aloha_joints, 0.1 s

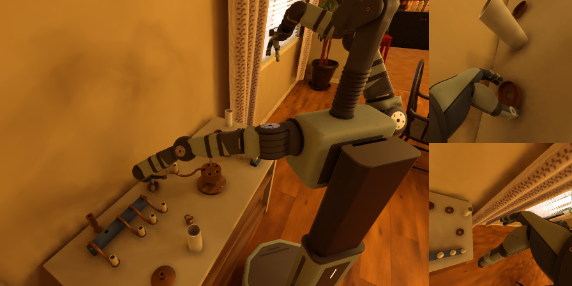R joints 148 -6 56 54 72 -38 -30, 555 -12 1331, 0 0 -100, 100 0 0, 81, tips 13 -11 103, 20 89 104, 5 90 105, -9 34 55. L joints 72 59 -9 33 -52 -9 -24, 410 642 801, -1 0 -100, -100 0 1, 70, tips 12 2 104, 20 -81 105, 5 -81 105, -8 -34 55. Torso joints 793. Base. Camera -432 515 1642, 78 -18 -60, -25 -97 -2
[1.250, 1.023, -0.155, 0.570, -0.908, -0.154, -0.418, 0.87, 0.012, 0.002, 0.104, 0.020, -0.081, 0.105, 0.005, -0.081, 0.105, -0.008, -0.034, 0.055, 2.580, -0.113, 0.977, 0.935, 1.264, -0.661, -0.528, 1.00, 0.013, -0.011, 0.103, 0.020, 0.089, 0.104, 0.005, 0.090, 0.105, -0.009, 0.034, 0.055, 0.793, 0.000, 0.000, 0.000]

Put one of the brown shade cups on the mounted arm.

[1.171, 1.026, -0.081, 0.510, -0.903, -0.167, -0.405, 0.87, 0.013, 0.002, 0.104, 0.020, -0.081, 0.105, 0.005, -0.081, 0.105, -0.008, -0.034, 0.055, 2.580, -0.111, 0.979, 0.937, 1.264, -0.659, -0.528, 1.00, 0.013, -0.010, 0.103, 0.020, 0.089, 0.104, 0.006, 0.090, 0.105, -0.009, 0.034, 0.056, 0.793, 0.000, 0.000, 0.000]
